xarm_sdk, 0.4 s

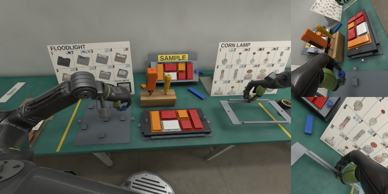R 577 -428 73, -22 -5 -98, 94 27 -22, 2, tips 15 38 125, 23 55 125, 6 55 125, -10 41 57, -22 41 52. L 381 179 91, 9 10 -99, -71 71 1, 9, tips 16 -31 124, 16 -64 125, 6 -45 63, -10 -43 56, -22 -41 51. Base. Head 12 48. Camera 100 15 509, 65 14 -75, 21 -98 0
right.set_servo_cartesian([576.7, -428.2, 72.7, -167.2, -0.6, 106.0])
right.set_gripper_position(20)
right.move_thumb(15.3, 38.0, 124.6)
right.move_index(23.1, 55.3, 124.7)
right.move_middle(6.5, 55.1, 125.0)
right.move_ring(-9.6, 40.6, 57.2)
right.move_little(-21.6, 40.9, 52.4)
left.set_servo_cartesian([381.4, 178.9, 90.9, 179.5, 7.6, -135.2])
left.set_gripper_position(75)
left.move_thumb(16.2, -30.7, 124.1)
left.move_index(16.2, -63.8, 125.1)
left.move_middle(6.5, -44.7, 62.6)
left.move_ring(-10.1, -43.4, 55.9)
left.move_little(-21.7, -41.3, 51.1)
base.move(0.0, 0.0, 0.0)
head.move(12.1, 48.1)

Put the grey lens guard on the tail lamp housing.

right.set_servo_cartesian([551.8, -347.8, 96.3, -166.6, -0.7, 106.0])
right.set_gripper_position(0)
right.move_thumb(18.1, 61.5, 114.8)
right.move_index(21.6, 46.1, 121.1)
right.move_middle(5.3, 45.7, 120.2)
right.move_ring(-10.1, 42.4, 56.0)
right.move_little(-21.5, 41.4, 51.4)
left.set_servo_cartesian([381.1, 178.9, 91.1, 179.5, 7.5, -135.2])
left.set_gripper_position(0)
left.move_thumb(18.2, -51.1, 117.1)
left.move_index(19.1, -42.8, 117.1)
left.move_middle(6.4, -44.7, 62.6)
left.move_ring(-10.2, -43.7, 55.6)
left.move_little(-21.0, -40.5, 51.9)
